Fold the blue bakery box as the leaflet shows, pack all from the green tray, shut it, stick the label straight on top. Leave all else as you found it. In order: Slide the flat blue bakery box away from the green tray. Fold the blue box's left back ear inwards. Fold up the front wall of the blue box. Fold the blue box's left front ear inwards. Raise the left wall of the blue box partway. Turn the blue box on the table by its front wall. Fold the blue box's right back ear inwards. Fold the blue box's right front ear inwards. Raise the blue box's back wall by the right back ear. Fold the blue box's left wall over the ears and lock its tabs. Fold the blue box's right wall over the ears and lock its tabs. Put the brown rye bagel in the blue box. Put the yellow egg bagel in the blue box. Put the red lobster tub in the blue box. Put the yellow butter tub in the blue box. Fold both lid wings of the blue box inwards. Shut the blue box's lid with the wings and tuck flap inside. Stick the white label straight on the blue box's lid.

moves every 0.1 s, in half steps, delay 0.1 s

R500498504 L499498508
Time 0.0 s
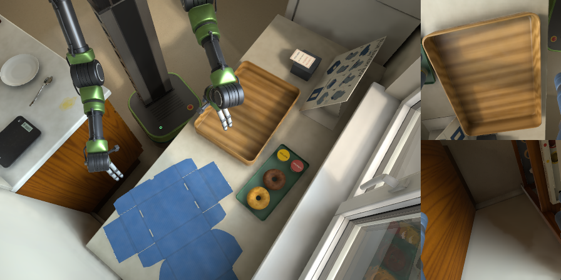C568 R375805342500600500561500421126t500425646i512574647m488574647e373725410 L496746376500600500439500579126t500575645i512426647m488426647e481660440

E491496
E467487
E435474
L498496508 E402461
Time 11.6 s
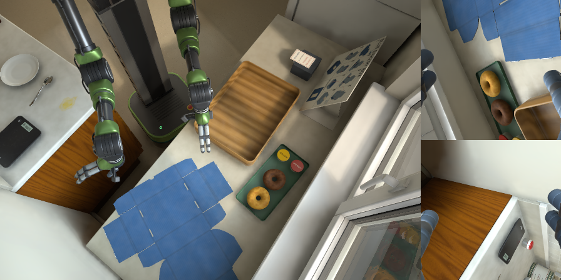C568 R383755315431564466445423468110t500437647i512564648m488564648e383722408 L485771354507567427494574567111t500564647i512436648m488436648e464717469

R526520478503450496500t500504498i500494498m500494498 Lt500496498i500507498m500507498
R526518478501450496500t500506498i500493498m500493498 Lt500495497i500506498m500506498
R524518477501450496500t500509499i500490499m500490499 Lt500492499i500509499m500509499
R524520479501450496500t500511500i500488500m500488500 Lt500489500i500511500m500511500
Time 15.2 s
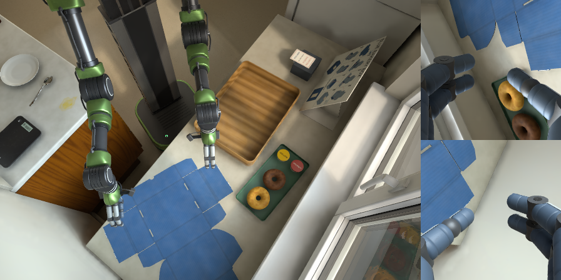C568 R405771278509570429508429431033t500474645i512524647m488524647e387721390 L490770333503567426497574567032t500525645i512476646m488476646e477717447

hold
hold
hold
hold
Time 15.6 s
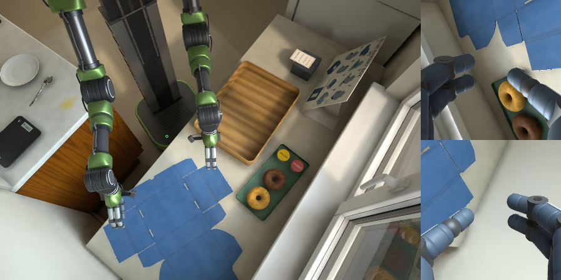C568 R406771277509570429508429431033t500474645i512524647m488524647e387721390 L491771332503567426497574567032t500525645i512476646m488476646e477718447

hold
hold
hold
R500502504 L500504504
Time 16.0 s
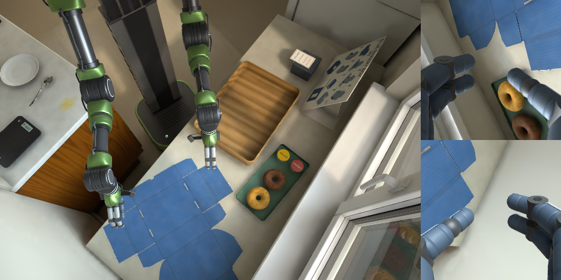C568 R406771277509570429508429430033t500474645i512524647m488524647e387721390 L491771332503568426497574567032t500525645i512476646m488476646e477717447

R499512506e500514496 L499512506e500512496
R499526506e500528496 L499526506e500528496
R500542504e501542494 L500542504e500542496
R500554502e503548494 L500556502e501548494
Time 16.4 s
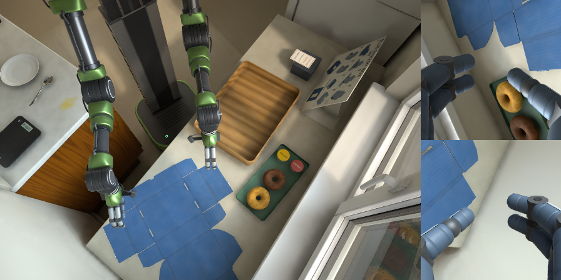C568 R406774277509570429508429430033t500474645i512524647m488524647e387723390 L491774332503567426497574567032t500525645i512476646m488476646e477720448

R502562500e501550494 L502562502e501550494
R502562502e500552496 L502562502e500550496
R502556504e500552496 L502556502e502550496
R499554506e500552496 L500554504e500550496
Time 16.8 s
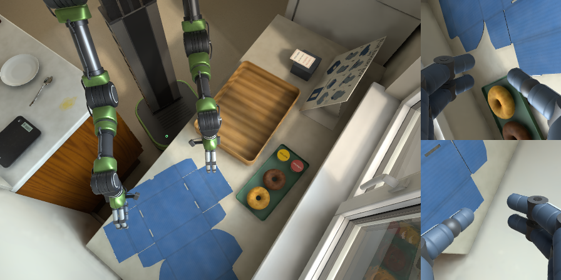C568 R406784277509570429508429431033t500474645i512524647m488524647e387732390 L491784332503568426497574567032t500525645i512476646m488476646e477728447

R500548504e500550496 L500550504e500550496
R500550504e501550494 L500550504e500550496
R500550502e501550494 L500552502e500550496
R500552502e500552496 L500552502e500550496
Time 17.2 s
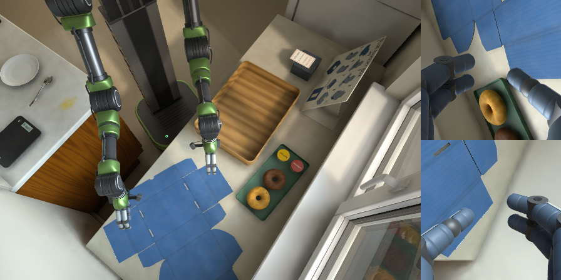C568 R406793277509570429508429431033t500474645i512524647m488524647e387741390 L491793332503567426497574567032t500525645i512476646m488476646e477737447

R500550502e500552496 L500552502e500552496
R500552504e500552496 L502552504e500552496
R502552504e502552496 L502552504e502552496
R502552504e502552496 L502552504e502552496
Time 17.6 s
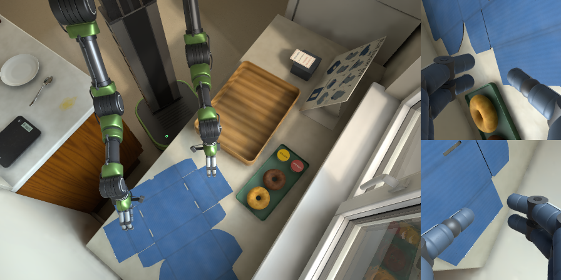C568 R406802277509570429508429430033t500474645i512524647m488524647e387750390 L491802332503567426497574567032t500525645i512476646m488476646e477746447

R502550502e502552496 L500552504e500552496
R500546502e500552496 L500548502e500552496
R500538502e500552496 L500540502e500552496
R500526502e500538496 L500526502e500536496
